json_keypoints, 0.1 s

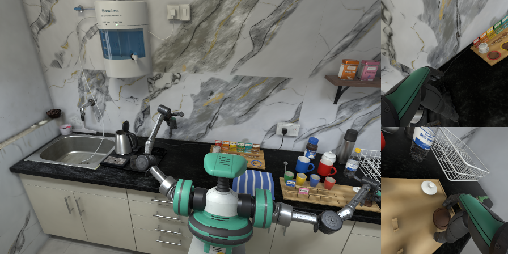R 375 -823 23, 2 -2 -100, 63 -77 2, 72, tips 14 3 124, 24 90 125, 6 90 125, -10 40 66, -21 39 59. L 490 365 308, 0 0 -100, -100 0 0, 96, tips 15 12 123, 21 -106 124, 4 -106 125, -13 -107 122, -28 -104 102. Base. Camera -796 -23 1010, 88 18 -45, 20 -98 -1
{"right": {"points": [373.5, -820.8, 142.6, 346.3, -787.3, 21.5, 404.6, -858.4, 23.7], "thumb": [14.2, 3.1, 124.3], "index": [23.9, 90.2, 125.4], "middle": [6.1, 90.0, 125.5], "ring": [-9.9, 40.0, 65.9], "little": [-21.3, 38.7, 59.2]}, "left": {"points": [490.2, 365.2, 427.9, 432.3, 365.0, 307.8, 548.3, 365.1, 307.9], "thumb": [15.1, 12.0, 123.1], "index": [21.1, -105.7, 124.2], "middle": [4.0, -106.2, 125.3], "ring": [-12.5, -106.9, 121.5], "little": [-28.1, -104.4, 102.2]}, "base": [0.0, 0.0, 0.000]}

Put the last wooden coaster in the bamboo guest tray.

{"right": {"points": [373.0, -820.1, 140.0, 345.8, -786.6, 19.1, 403.9, -857.5, 21.1], "thumb": [14.7, 3.4, 124.4], "index": [23.8, 90.4, 125.4], "middle": [6.0, 89.3, 125.5], "ring": [-9.9, 40.0, 66.0], "little": [-21.0, 38.7, 59.3]}, "left": {"points": [490.5, 365.3, 427.6, 432.6, 365.2, 307.6, 548.6, 365.3, 307.7]}, "base": [0.0, 0.1, 0.000]}
